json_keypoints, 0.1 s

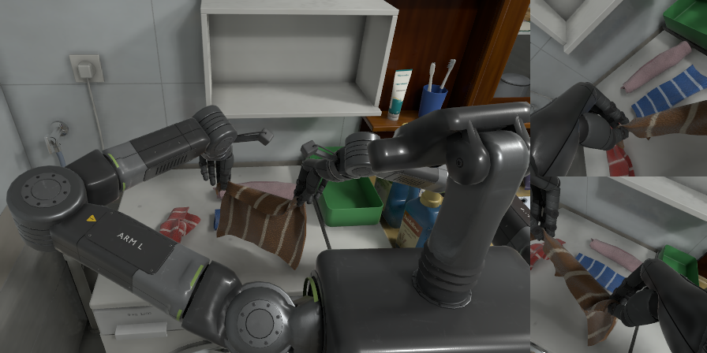R 425 108 208, -5 35 -94, 99 14 0, 0, tips 15 37 125, 20 51 126, 4 50 126, -13 47 122, -28 49 109. L 463 283 230, 0 0 -100, -100 -2 0, 0, tips 13 -36 125, 22 -51 126, 4 -50 126, -12 -47 122, -28 -49 110. Base. Camera -301 249 786, 81 -7 -58, -6 -100 3
{"right": {"points": [430.5, 65.8, 320.8, 414.6, 106.2, 208.5, 434.4, 108.9, 208.4], "thumb": [15.3, 37.0, 124.8], "index": [20.2, 51.0, 125.8], "middle": [4.4, 49.9, 125.5], "ring": [-12.6, 46.7, 122.0], "little": [-27.6, 49.1, 109.5]}, "left": {"points": [463.5, 283.6, 350.2, 453.3, 283.1, 230.2, 473.3, 283.5, 230.2], "thumb": [13.3, -36.2, 125.1], "index": [22.1, -50.8, 125.8], "middle": [3.9, -49.9, 125.8], "ring": [-12.3, -46.7, 121.9], "little": [-27.8, -48.5, 109.5]}, "base": [0.0, 0.0, 0.000]}

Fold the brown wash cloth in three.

{"right": {"points": [424.6, 56.5, 346.7, 406.3, 101.9, 236.7, 426.1, 105.2, 236.6], "thumb": [18.0, 63.8, 113.2], "index": [19.2, 36.6, 118.9], "middle": [4.8, 43.1, 122.3], "ring": [-12.6, 47.5, 122.0], "little": [-27.5, 49.5, 109.5]}, "left": {"points": [441.0, 286.3, 369.9, 430.6, 286.2, 249.9, 450.6, 285.4, 249.9], "thumb": [18.4, -65.7, 112.6], "index": [19.0, -34.6, 118.5], "middle": [4.7, -41.4, 121.3], "ring": [-12.3, -47.4, 121.9], "little": [-27.8, -49.3, 109.5]}, "base": [0.1, 0.0, 0.000]}
